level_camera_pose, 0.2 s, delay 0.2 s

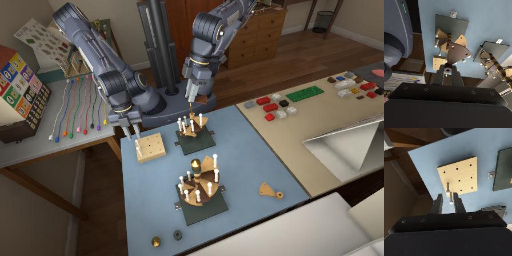R -277 517 464, 3 98 -17, 99 0 15, 26. L -42 387 522, -32 94 -13, 39 0 -92, 18. Base. Camera 1363, -7 72 69, 100 9 0
R431629366503598483599500515026 L490597380468594487539500408018 B500500500

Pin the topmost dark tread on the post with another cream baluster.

R431631366503598483599500515026 L490599381468594487540501408000
